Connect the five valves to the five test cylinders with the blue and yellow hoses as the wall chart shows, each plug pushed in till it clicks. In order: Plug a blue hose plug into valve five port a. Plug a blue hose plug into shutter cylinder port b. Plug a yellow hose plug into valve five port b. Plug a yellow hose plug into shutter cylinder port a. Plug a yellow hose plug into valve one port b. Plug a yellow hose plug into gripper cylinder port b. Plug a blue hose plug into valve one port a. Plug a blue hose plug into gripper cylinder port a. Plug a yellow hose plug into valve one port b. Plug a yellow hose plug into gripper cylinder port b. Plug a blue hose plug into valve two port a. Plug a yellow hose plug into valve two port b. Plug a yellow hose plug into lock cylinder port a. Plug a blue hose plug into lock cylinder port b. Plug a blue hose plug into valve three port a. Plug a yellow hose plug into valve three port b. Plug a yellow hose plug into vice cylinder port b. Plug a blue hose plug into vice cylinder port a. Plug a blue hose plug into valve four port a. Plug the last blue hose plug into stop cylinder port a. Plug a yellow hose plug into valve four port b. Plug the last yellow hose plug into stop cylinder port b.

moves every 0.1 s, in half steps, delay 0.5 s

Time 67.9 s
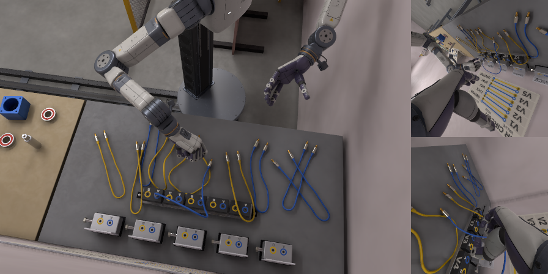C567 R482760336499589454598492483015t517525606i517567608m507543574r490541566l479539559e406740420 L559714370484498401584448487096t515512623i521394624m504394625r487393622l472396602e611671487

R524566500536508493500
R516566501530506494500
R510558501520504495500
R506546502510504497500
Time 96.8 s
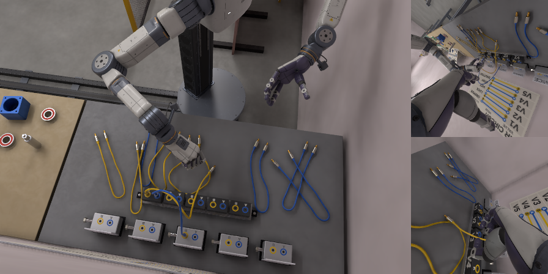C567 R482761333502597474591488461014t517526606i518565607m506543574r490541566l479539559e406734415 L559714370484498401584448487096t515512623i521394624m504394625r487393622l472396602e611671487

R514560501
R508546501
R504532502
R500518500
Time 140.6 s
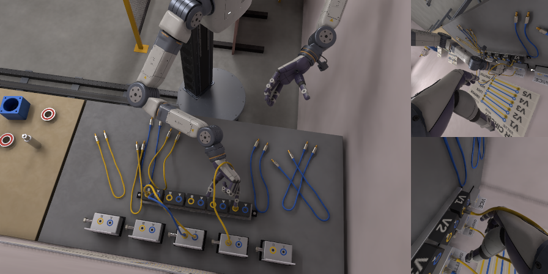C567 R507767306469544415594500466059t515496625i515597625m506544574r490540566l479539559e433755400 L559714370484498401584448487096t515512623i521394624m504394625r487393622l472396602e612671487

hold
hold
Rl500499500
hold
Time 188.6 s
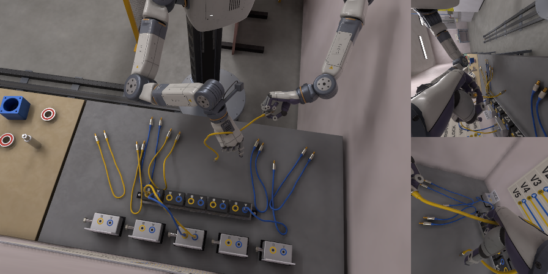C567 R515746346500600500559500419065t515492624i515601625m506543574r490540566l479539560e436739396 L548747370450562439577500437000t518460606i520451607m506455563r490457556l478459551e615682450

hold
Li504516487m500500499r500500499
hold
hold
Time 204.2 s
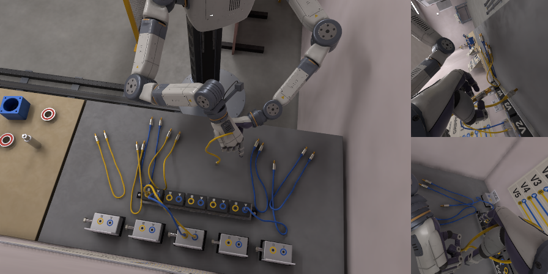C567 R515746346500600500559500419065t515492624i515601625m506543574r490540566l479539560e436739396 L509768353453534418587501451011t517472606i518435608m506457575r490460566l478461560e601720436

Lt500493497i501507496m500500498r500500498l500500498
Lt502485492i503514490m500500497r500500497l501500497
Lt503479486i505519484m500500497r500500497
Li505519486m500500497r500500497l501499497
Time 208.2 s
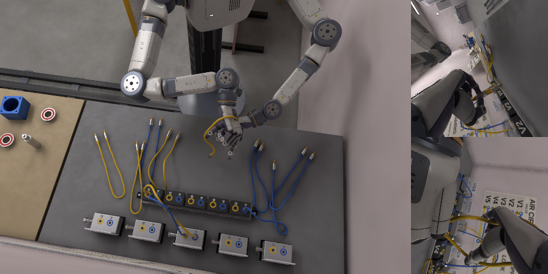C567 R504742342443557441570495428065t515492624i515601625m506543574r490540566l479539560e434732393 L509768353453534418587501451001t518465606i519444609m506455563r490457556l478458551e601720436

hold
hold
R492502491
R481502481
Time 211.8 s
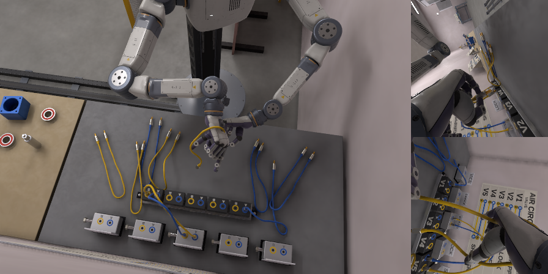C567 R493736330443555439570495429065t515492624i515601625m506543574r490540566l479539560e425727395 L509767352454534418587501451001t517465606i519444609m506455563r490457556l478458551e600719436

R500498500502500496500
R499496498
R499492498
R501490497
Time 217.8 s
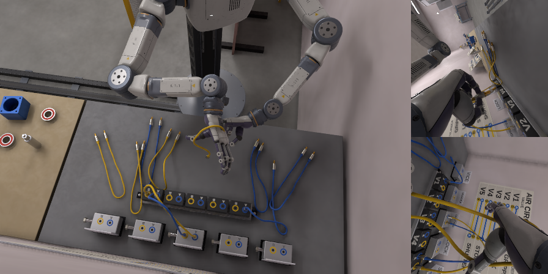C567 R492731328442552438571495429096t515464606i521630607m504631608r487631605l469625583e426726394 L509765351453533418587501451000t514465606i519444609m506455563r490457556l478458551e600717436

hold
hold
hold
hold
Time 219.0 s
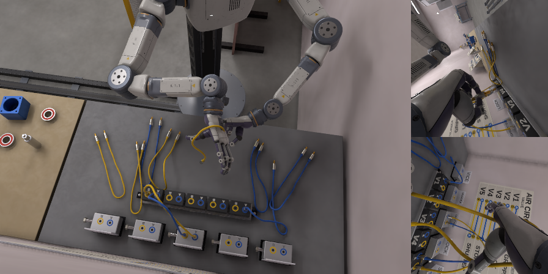C567 R492731328442552438571495429096t515464606i521630607m504631608r487631605l469625583e426726394 L509765351453533418587501451000t514465606i519444609m506455563r490457556l478458551e600717436

hold
hold
hold
hold
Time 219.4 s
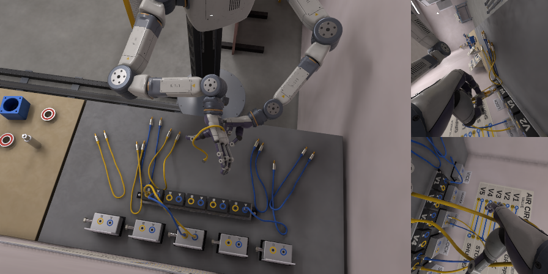C567 R492731328442552438571495429096t515464606i521630607m504631608r487631605l469625583e426726394 L509765351453533418587501451000t514465606i519444609m506455563r490457556l478458551e600717436

hold
hold
hold
hold
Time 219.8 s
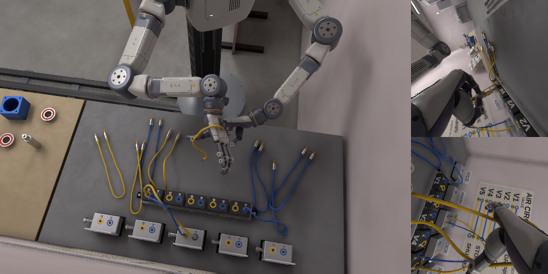C567 R492731328442552438571495429096t515464606i521630607m504631608r487631605l469625583e426726394 L509765351453533418587501451000t514465606i519444609m506455563r490457556l478458551e600717436

hold
hold
hold
hold
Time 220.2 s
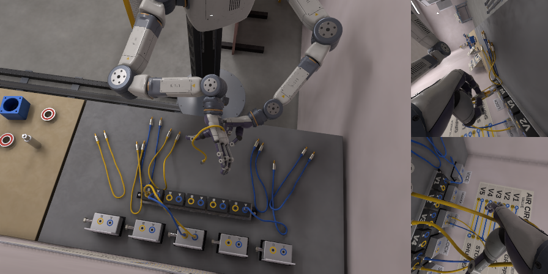C567 R492731328442552438571495429096t515464606i521630607m504631608r487631605l469625583e426726394 L509765351453533418587501451000t514465606i519444609m506455563r490457556l478458551e600717436

Rt500500501i500499501m500499501r500499500l500499501
R502498499501498494500
R504496495496494490500
R506496494493492488500
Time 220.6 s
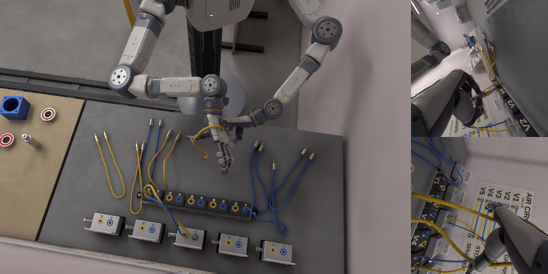C567 R492731328442552438571495429096t515464606i521630607m504631608r487631605l469625583e426726394 L509765351453533418587501451000t514465606i519444609m506455563r490457556l478458551e600717436

R507496493492492486500
R507496493492492486500
R507496493492492486500
R507496493494490487500
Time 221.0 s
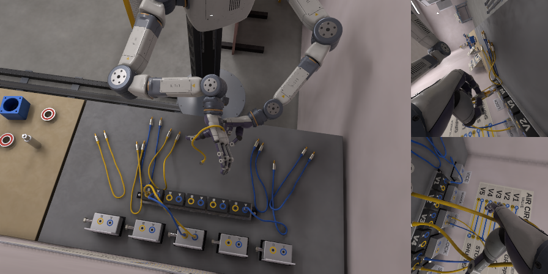C567 R492731328442552437571494430096t515464607i521629608m504630609r487630605l469624584e425726395 L509765351453533418587501451000t514465606i519444609m506455563r490457556l478458551e600717436

R507496493494490487500
R507494493493492485500
R509494495493492485500
R509494495493490485500
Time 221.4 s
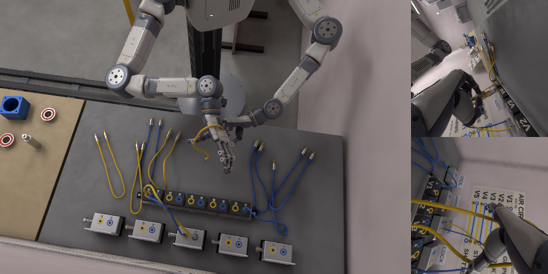C567 R494731327450551430574484435096t515464607i521629608m504630609r487630605l469624584e422728396 L509765351453533418587501451000t514465606i519444609m506455563r490457556l478458551e600717436

R509494495493490485500
R507496496495492484500
R509494495495492484500
R509494495495490484500
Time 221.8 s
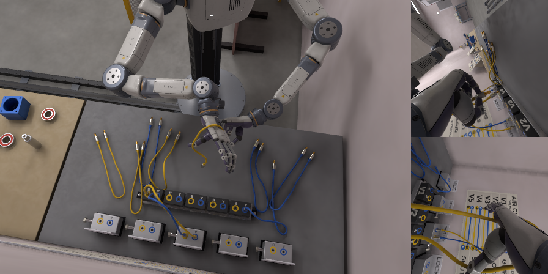C567 R496730325459550424577474442096t515464607i521629608m504630609r487630605l469624584e419729398 L509765351453533418587501451000t514465606i519444609m506455563r490457556l478458551e600717436

R509494495496490486500
R507494496496492486500 Lt505478486
R509492495495492484500
R510494496497490483500
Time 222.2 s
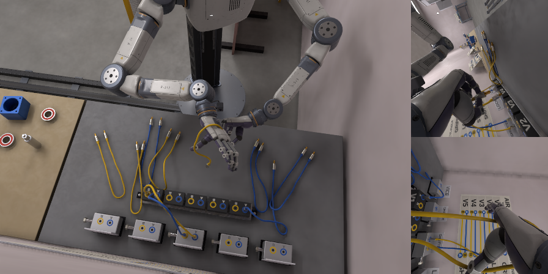C567 R498730324468547418578463449096t515464607i521629608m504630609r487630605l469624584e417732400 L509765351453533418587501451000t514465606i519444609m506455563r490457556l478458551e600717436

R510494496498490485500
R508494498498492485500
R508492498498492485500
hold
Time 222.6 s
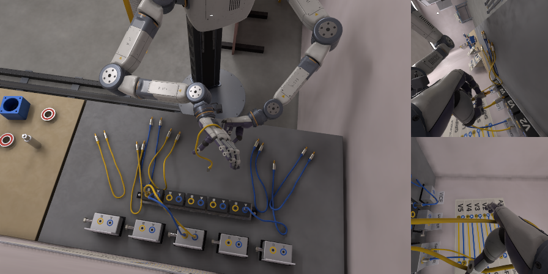C567 R500729323478544413577454457096t515464607i521629608m504630609r487630605l469624584e415734402 L509765351454533418587501451000t513465606i519444609m506455563r490457556l478458551e600717436

R501494497502498496500
hold
hold
hold
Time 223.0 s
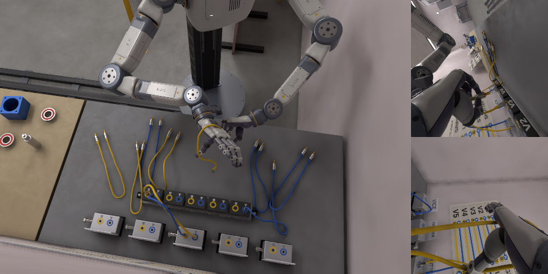C567 R502729322488541410575444464096t515464607i521629608m504630609r487630605l469624584e413737404 L509764351454533418587501451000t512464606i519444609m506455563r490457556l478458551e600717436

R499494498
R499492498e499484494
R499488498
R499486498
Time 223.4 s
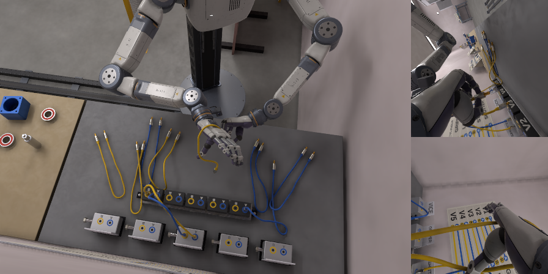C567 R503728322492540409574441468096t515464607i521629608m504630609r487630605l469624584e413738405 L509764351454533418587501451000t512464606i519444609m506455563r490457556l478458551e600717436

R501488497
R500486496
R498486497
R498484497 Lt508478486
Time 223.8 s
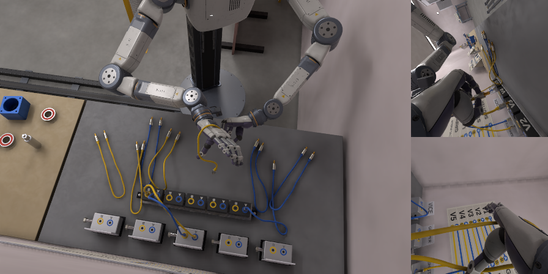C567 R503728322492540409574441468096t515464607i521629608m504630609r487630605l469624584e413737405 L509764351454533418587501451000t512464606i519444609m506455563r490457556l478458551e600717436

R498484497
R498484497
R498486497
R499484494
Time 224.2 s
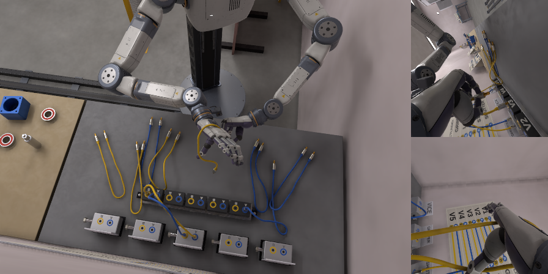C567 R503727322492539408574441468096t515464607i521629608m504630609r487630605l469624584e413736404 L509764351454533418587501451000t511464606i519444609m506455563r490457556l478458551e600717436

R499482494
R498482497
R498482497
R498482497
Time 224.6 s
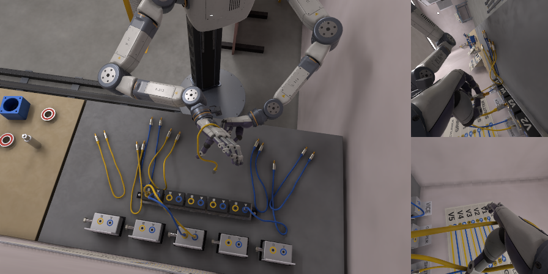C567 R502726321491539408574441468096t515464607i521629608m504630609r487630605l469624584e413736404 L509764351454533418587501451000t510464606i519444609m506455563r490457556l478458551e600717436

R497480495
R497480495
R497480495
R497480495
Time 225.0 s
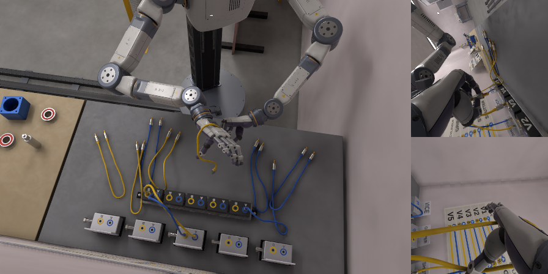C567 R502724321491539408574441468096t515464607i521629608m504630609r487630605l469624584e413735404 L509763351454533418587501451000t509464605i519444609m506455563r490457556l478458551e600717436

R497480495
R497480495
R497478495
R497478495
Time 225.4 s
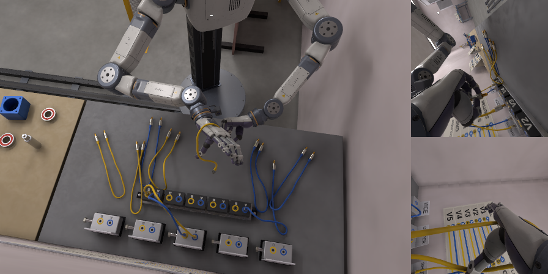C567 R502723321491538408574441468096t515464607i521629608m504630609r487630605l469624584e413735404 L509763351454533418587501451000t508464605i519444609m506455563r490457556l478458551e600716436

R497478495
R501494497 Lt508487495i502509496
R500496500 Lt508487495m500500501l501501501
R500502500498500501500 Lt508491497i501504499r500500501
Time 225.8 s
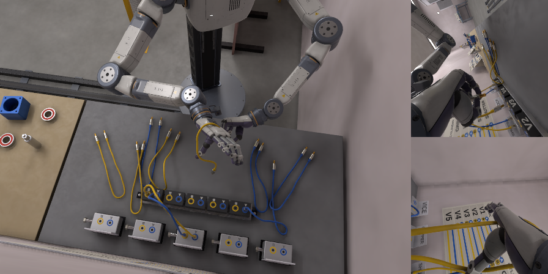C567 R502722320491538408574441469096t515464607i521629608m504630609r487630605l469624584e413734404 L509763351453533418587502451000t508464605i519445609m506455563r490457556l478458551e600716436

L500500500t506501503i499496503m500501503r500501502l501501502
Lt506502503i499495503m500501505r500502504l500501504
Lt506502502i499495502m500501506r500502505l500501505
Lt506502502i499496502m500501506r500501505l500501505
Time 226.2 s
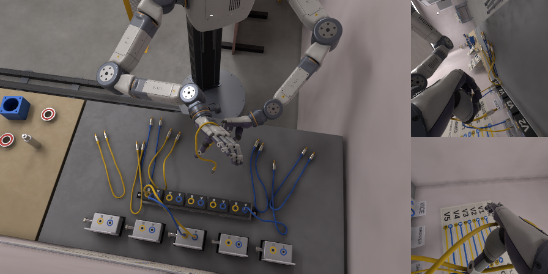C567 R502718319492540409573441467096t515464607i521629608m504630609r487630605l469624584e413732403 L509766352453533418587501451000t512455601i521457601m506455563r490457556l478458551e600718436

Lt507495498i501503498
Lt508490495i502508495m500500501r500499500l501500500
Lt507494497i501504497m500499498r500500498l501500498
Lt506502502i499496502m500500499r500500499l500500499
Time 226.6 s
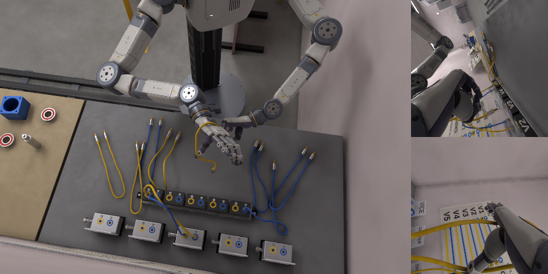C567 R501718319491539409574441467096t515464607i521629608m504630609r487630605l469624584e413732403 L509766352453533418587501451000t511456605i520453606m507456566r490458559l479459553e600718436

Lm500500502r500501502l500500501
Lt505500500i498499500l500501502
Lt506491495i501508495m500500501r500500501l500500501
Lt507482487i504516487m500500497r500499498l500499498
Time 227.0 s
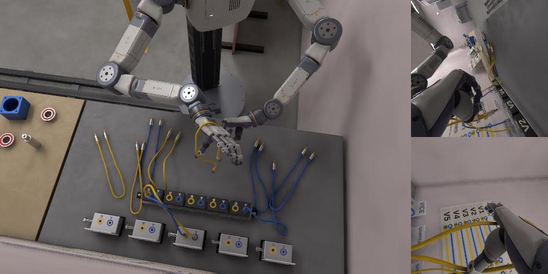C567 R501718319491540409574441467096t515464607i521629608m504630609r487630605l469624584e413732403 L509766351453533418587501451000t512456605i520453606m507457571r490459563l479460558e600718436

Lt507482488i504516488r500500497l501499497
Lt506488492i502511492m500500497r500500497
Lt506491495i502508495m500500497r500499498l500500498
Lt506494496i501505496m500500499l500500499
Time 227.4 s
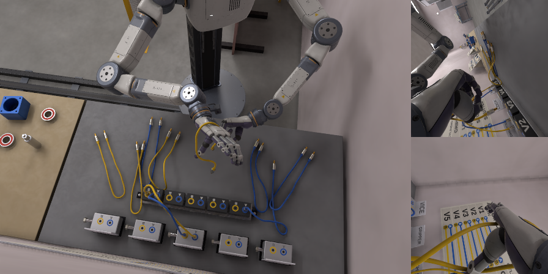C567 R502718319491540409574441467096t515464607i521629608m504630609r487630605l469624584e413732403 L509766352453533418587501451000t514458606i520449608m507457572r490460564l479461558e600718436

hold
Lt506493496i501506496r500500501l500500501
Lt506489494i502509494
Lr499500500l501500500
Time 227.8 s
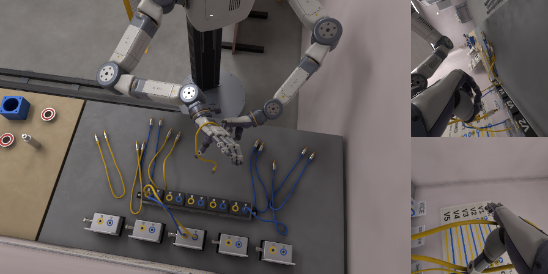C567 R502718319491540409574441467096t515464607i521629608m504630609r487630605l469624584e413732403 L509766351453533418587501451000t513457606i520451607m507456569r490459561l479460555e600718436

Lt505493496i500505496
Lt505496498i500503498
Lt506495497i501504497m500500501r500500501l500500501
Lt506493496i501506496
